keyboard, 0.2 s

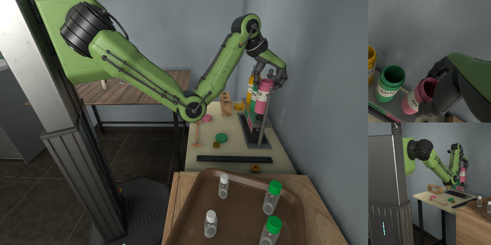R 282 267 626, -1 100 2, 100 1 -3, 44, tips 15 16 124, 24 76 126, 6 75 125, -10 42 56. Base. Camera 1292, -3 55 84, 100 6 0

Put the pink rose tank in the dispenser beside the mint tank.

> f9 x15 thumb 1 13 -5 index 0 -6 -2 middle 0 -5 -2 ring 0 1 1
